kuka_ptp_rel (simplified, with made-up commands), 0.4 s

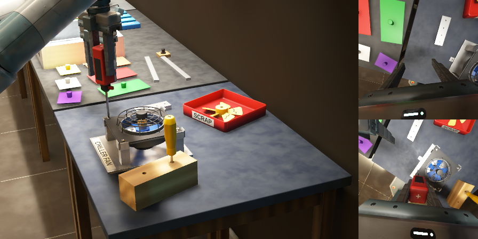R joints 126 5 -107 106 -57 70 -118, 455 79 228, 0 0 -100, 46 -89 0, 42. L joints 85 58 -75 123 94 -100 92, 495 301 128, 0 -1 -100, 45 -89 1, 92. Torso joints 604. Base. Camera 135 -1433 777, 30 85 -42, 94 -35 -3

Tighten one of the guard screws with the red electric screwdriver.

R: PTP_REL {A1 1.18, A2 0.61, A3 1.50, A4 -0.53, A5 1.21, A6 1.67, A7 -4.09}
R: GRIP(31.4)
L: PTP_REL {A1 0.03, A2 0.05, A3 0.02, A4 0.29, A5 0.00, A6 0.00, A7 0.24}
